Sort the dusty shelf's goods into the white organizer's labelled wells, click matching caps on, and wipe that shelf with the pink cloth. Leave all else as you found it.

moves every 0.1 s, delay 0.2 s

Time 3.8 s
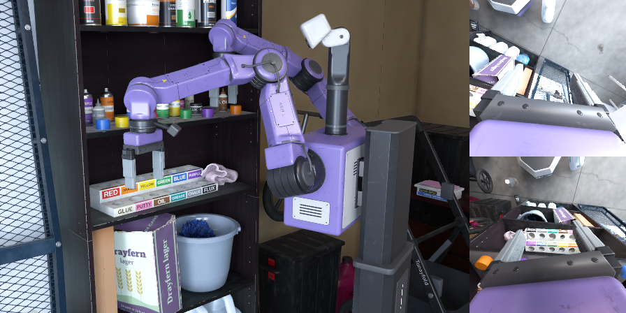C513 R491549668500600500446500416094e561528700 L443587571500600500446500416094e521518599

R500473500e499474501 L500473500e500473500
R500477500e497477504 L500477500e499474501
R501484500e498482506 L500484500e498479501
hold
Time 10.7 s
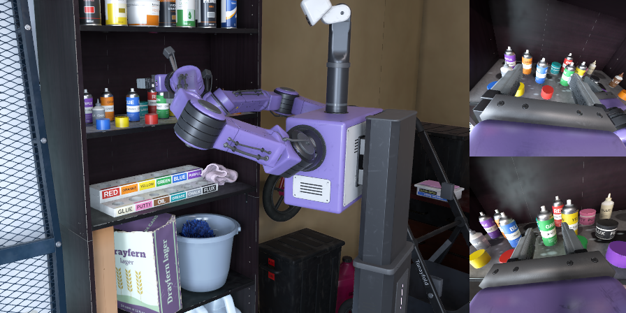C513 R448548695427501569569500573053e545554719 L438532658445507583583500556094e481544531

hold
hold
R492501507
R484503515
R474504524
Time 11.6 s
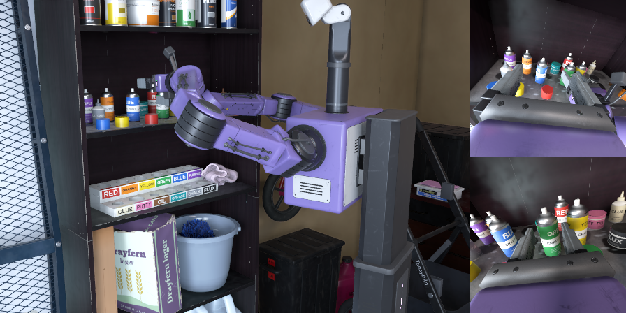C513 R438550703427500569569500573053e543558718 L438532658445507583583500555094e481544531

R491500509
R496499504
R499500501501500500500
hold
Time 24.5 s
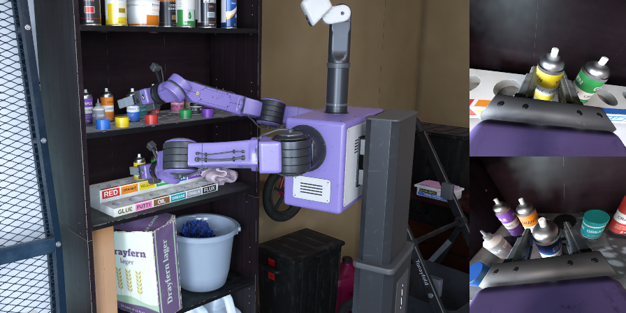C513 R410552690418527550552500586062e531559691 L413613707436517575576500565041e464575588

R500499500500500500460
R500499500500500500490 L500500500
R502497500500500500490 L501499498
R506493501500500500490 L503497496
R516490503 L510492489501500501500
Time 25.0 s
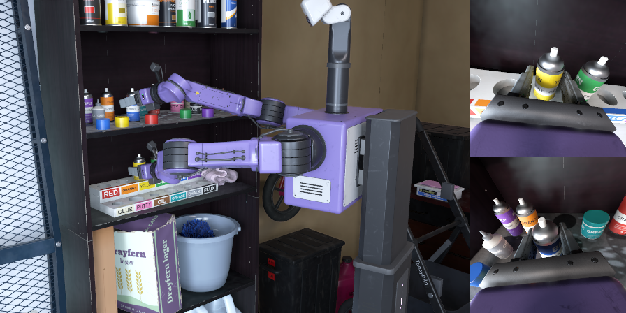C513 R410552690418528550552500586045e531559690 L413613707436517575576500565055e464575588

R529490507500500501500 L518485481502500502500
R544491508501500501500e518504553 L526478472503500503500
R557491508501500501500e525503559 L532471465503500503500
R565492503 L536466462503501503500
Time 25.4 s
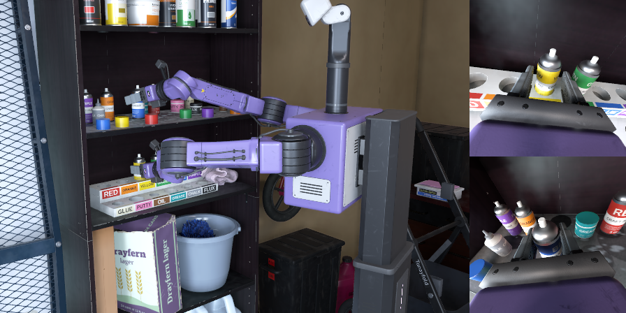C513 R416549691417527550552500586045e532559697 L417610702436515575576500565055e464573584

R568493496 L537463460503501502500
R568496489 L537461460502501502500
R567498485 L536460461502501502500
R566507486 L535458462
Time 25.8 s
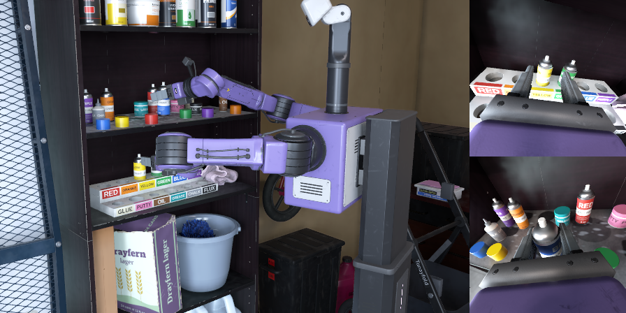C513 R441546691417525549551500586045e544557720 L431597687436511576577500564055e463566565

R563517489e524495525 L535458463502501501500
R557531496500500500500e525504526 L533455466502501501500
R549543503501500502500 L529451473502502501500
R539553510502501503500 L521447486
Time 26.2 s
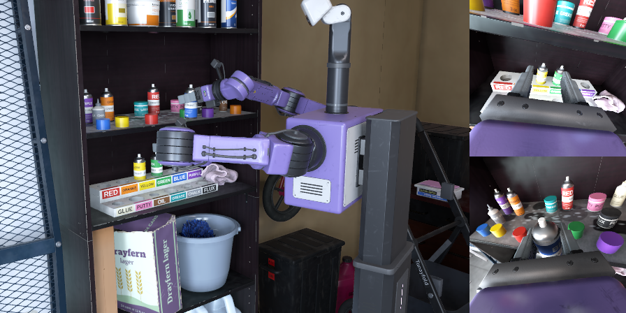C513 R463551687417525549551500586045e553555729 L443582674437508577577500563055e467560550

R530558513502503503500 L514444502501501502500
R516558517502505503500 L506447520502501502500
R501554521502506503500 L500454538502500502500
R487549527502507503500 L492463551
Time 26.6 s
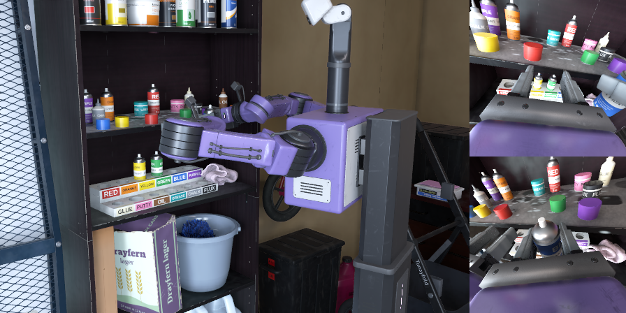C513 R475570690417520552553500585045e560560736 L449563672438505578578501562055e469552547

R478543531502507503500 L486471559501499501500
R473538534502506504500 L482476561501498501500
R470534535503506504500e498528498 L480478561502498501500
R469531535503506504500 L478479559502498501500e502496559
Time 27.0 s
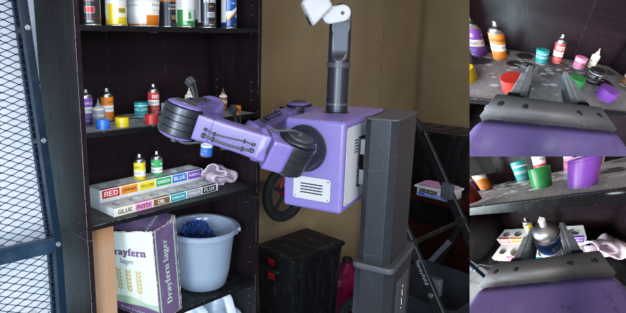C513 R470584699421516559559500580045e560566736 L446553689437504578578500563055e467546560

R470529534503506503500 L477481558502498501500
R473526530502506502500 L479484552
R478520525502505502500 L483486542501499502500
R485514517 L489490529
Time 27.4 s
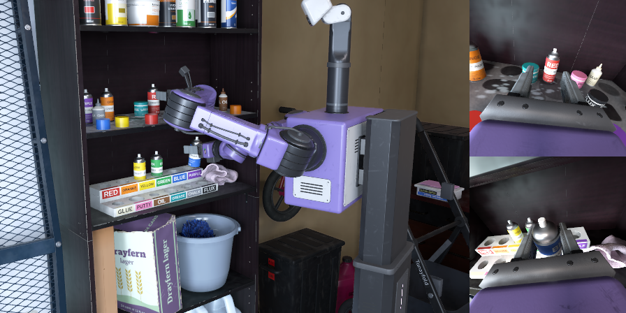C513 R458597713425510566566500575045e559577735 L438545712435501576576500565055e469543586

R491507509 L494495516
R496502503 L497497507
R498500501
L499500500
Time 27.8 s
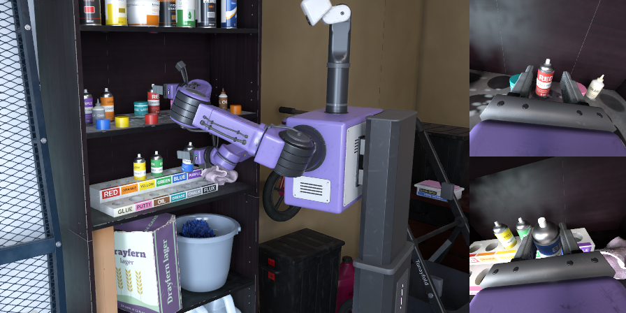C513 R454601718427509568568500573045e557580733 L435542720435500576576501565055e471544594

R500500500500501500500
hold
hold
hold
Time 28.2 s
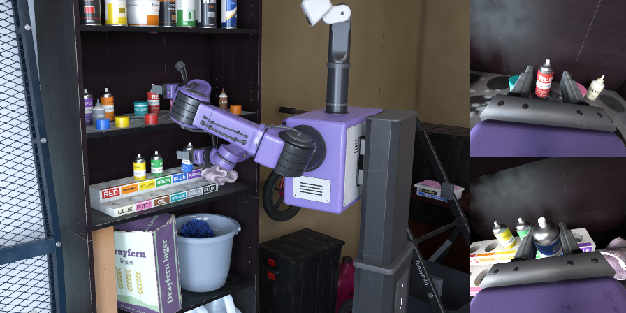C513 R454601718428509568569500573045e557580733 L435542720435500576576501565055e471544595

R492500507 L493502507
R484500516 L486505516
R474502525 L477509526
R471503529 L474511531501500500500
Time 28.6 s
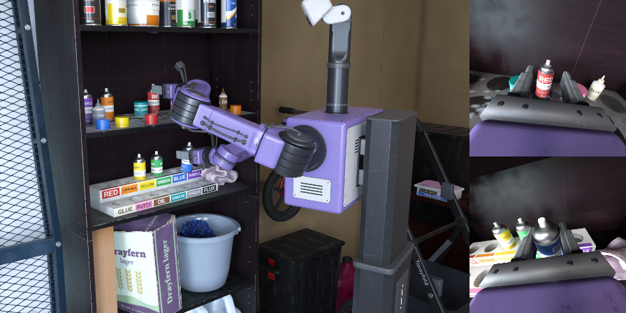C513 R452601720428509569569500572045e556580733 L433543722435500576576501565055e471545597

R473503527 L475513529
R478501522500499501500 L480512524
R485500514 L487509515500500500500
R491500508 L493505509
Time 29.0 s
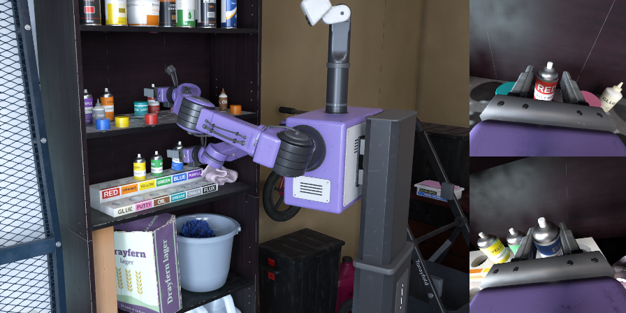C513 R442602729428509569569500573045e555582731 L424547733435500576576500565055e475551608

R496503503499500499500
R498507502498500497500 L499500501
R497512503495500494500
R496516504493500492500
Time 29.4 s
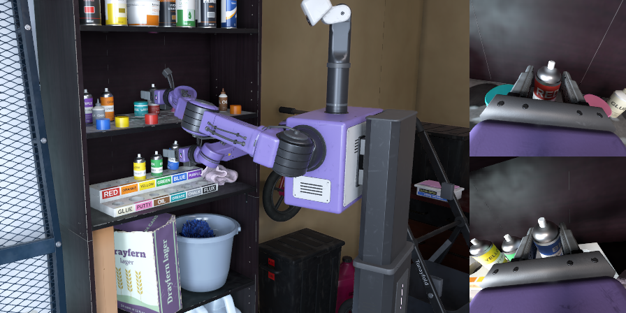C513 R440602732428509568569500573045e554582730 L422549735435500576576500565055e476552611

R495517504492500491500
R496517504492500492500
R498513502494500494500
R499510501
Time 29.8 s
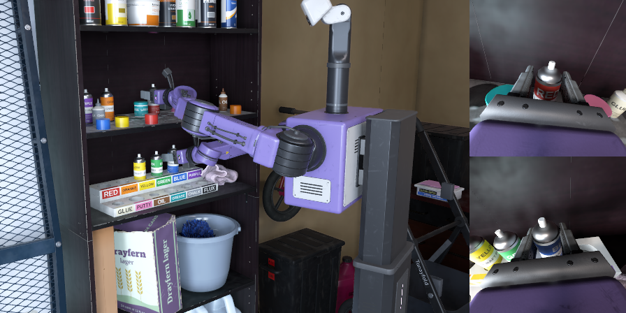C513 R438609733429523567569500573045e553583729 L422548735435500576576500565055e476552611

hold
hold
hold
hold
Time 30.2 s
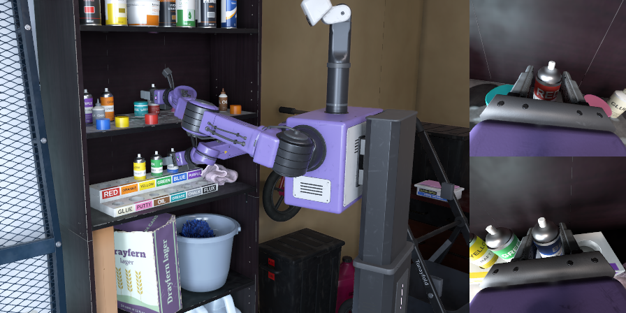C513 R438611733430527566569500573045e553584729 L422548735435500576576500565055e476552611

R500501500500500500510 L500500500500500500460
L500500500500500500460
R500500500 L500500500500500500460
L500500500500500500490
R501499499 L501498499500500500490
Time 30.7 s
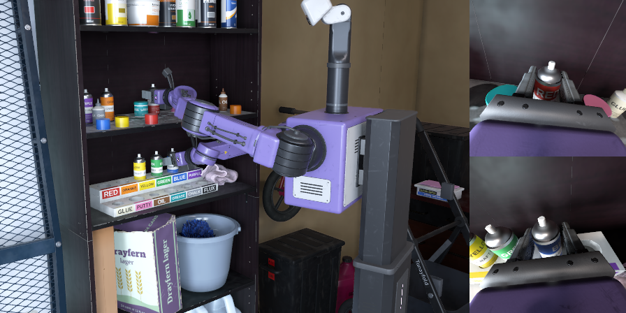C513 R438612733430527566569500573055e553584729 L422548735435500576576500565045e476552611

R503499497 L502494496500500499490
R509498492 L506491486499500499500
R517495484501500502500 L512490473498499498500
R526493476503501503500 L518491459496499497500
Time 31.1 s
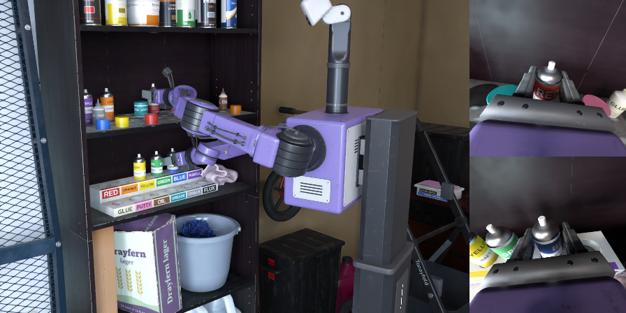C513 R438611733430527566569500573055e553583729 L422547734435501576576500565045e475551610

R532491471503501503500e508496508 L522491448495499496500
R535490470503502503500 L523492442494499495500
R535487471502502502500 L523494439494499494500
R534484473 L523496439494499494500
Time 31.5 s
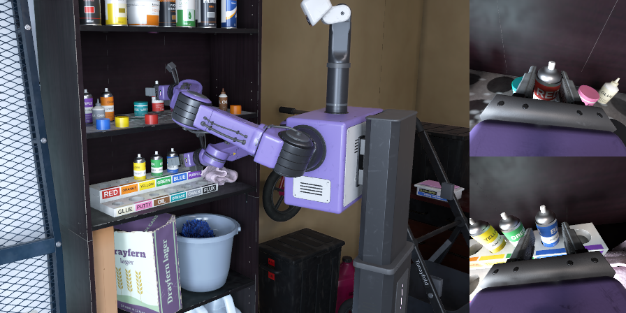C513 R448609724430523567569500572055e556582732 L429544717434507575575500566045e470543592

R533480475500502499500 L523498438494499494500
R532475477498502498500 L523500437494499495500
R532471478496502496500 L523502437494499495500
R532469479495502495500 L520509438495499496500
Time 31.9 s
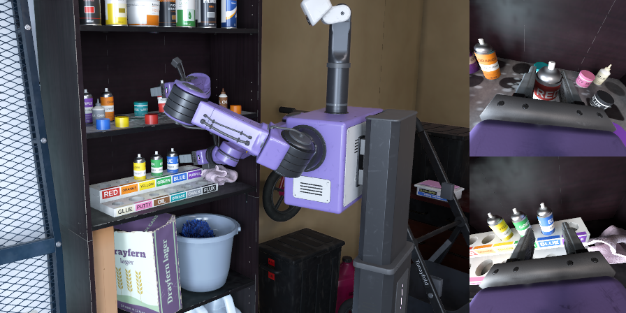C513 R460602714431522569570500571055e558575734 L437543696434516573574500567045e470538571

R532467479495502494500 L516519442496499497500
R531465479494502494500 L509532448498498498500
R531464479494501493500 L501544455500498500500
R531462480493501493500 L494552462502498501500
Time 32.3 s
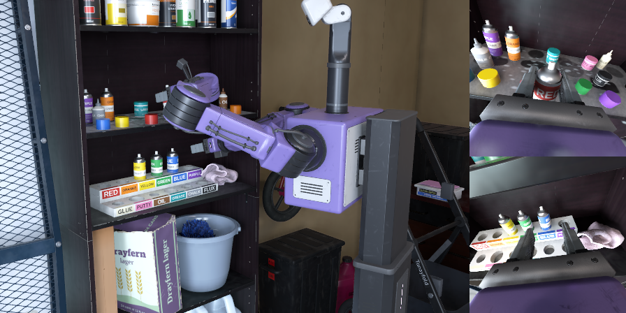C513 R471591707434531568572500570055e559566735 L443549675434522572574500568045e472540552

R530461482493501493500 L490557468503498503500
R525458487493502493500 L484557475504498503500
R519455495494501493500e508475499 L476557483504497504500
R509452506494502494500e509481501 L465553493504496504500
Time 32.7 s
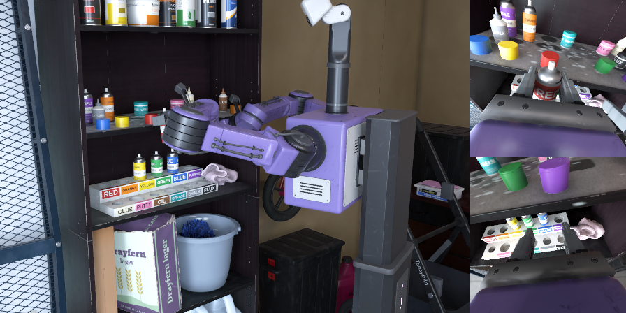C513 R482578700437541566572500569055e561555735 L440568663432518571572500570045e472552540

R499453518495502495500 L456547504504495505500
R490458528495502496500 L450540512504494505500
R484462535496502496500 L447535516504494505500
R480467538496502496500 L447531517504494505500
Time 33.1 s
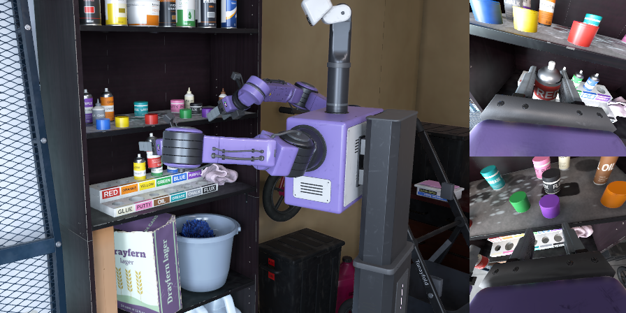C513 R483561704441550564574500568055e564549736 L426585662427511567568500573045e469560543

R479469539496502497500 L447528517504494505500
R480474535497501498500 L453524515504495504500
R484479528498501499500 L463518512503496504500
R490487519499501499500 L475511509502497503500
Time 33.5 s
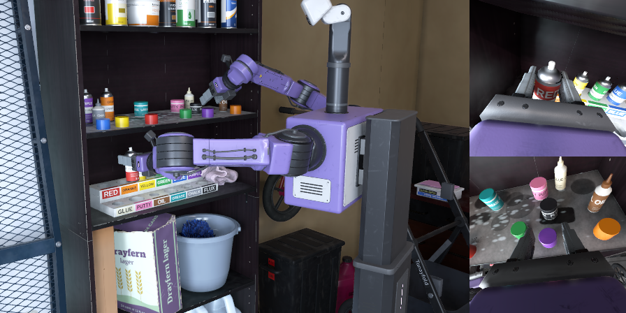C513 R476550718445556562575500566055e565548736 L407596668422503563563500578045e465566556

R495491510 L486505505
R498495504 L493501502
R500498501500500500500
hold
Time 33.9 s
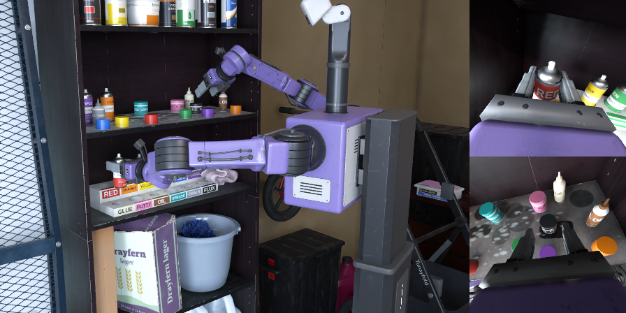C513 R473547723447557562576500565055e564547735 L401600670420500561561500580045e463569561

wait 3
R500499500
hold
L501499500
hold
hold
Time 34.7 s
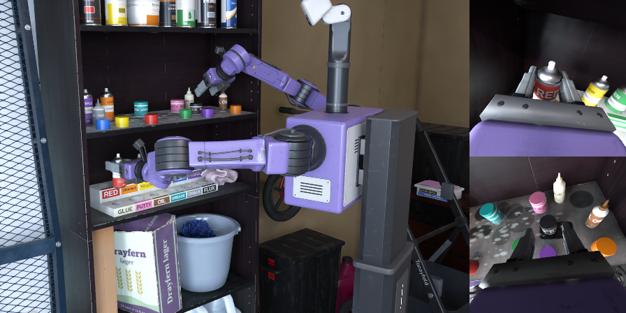C513 R473546723447557562576500565055e564547735 L400599671420500561561500580045e463569561

L500499500
hold
R500501501500500500511 L499499501
R495506506 L492500507
R490512512 L483501514501500500500
R483520519 L472502521
R479525523 L467502525
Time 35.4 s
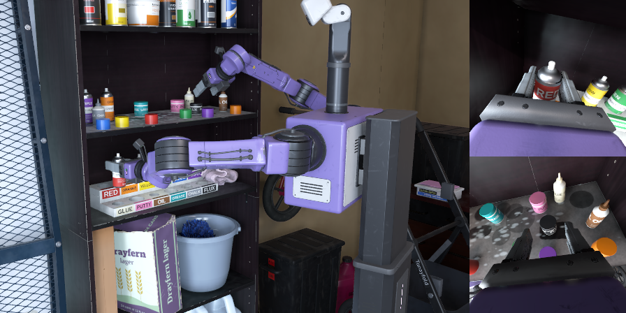C513 R472547724447557562576500565066e564548735 L400599671420500561561500580045e463569562

R480523523 L469502523
R484518518 L475501519
R490511511 L484500512
R495507506e497509500 L491500506
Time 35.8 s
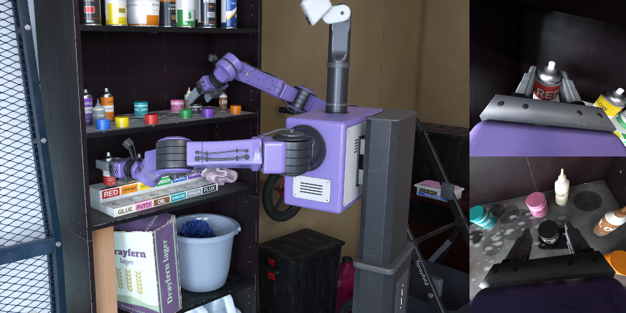C513 R466555731447558562576500565066e562554736 L389600679420499561561500580045e463571573

Re498507500 L496502502
L499505501
L500508500
L500511500
